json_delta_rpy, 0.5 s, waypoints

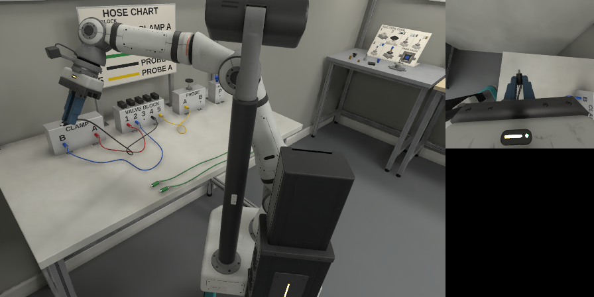R 16 594 1146, -44 27 -85, 52 86 1, 12. Base. Camera -629 168 1513, 84 3 -54, 8 -99 7

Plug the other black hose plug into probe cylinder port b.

{"arm": {"position": {"x": 92.5, "y": -74.7, "z": 28.2}, "rotation": {"roll": 0.2, "pitch": 0.2, "yaw": -16.4}, "grip": 0.00}}
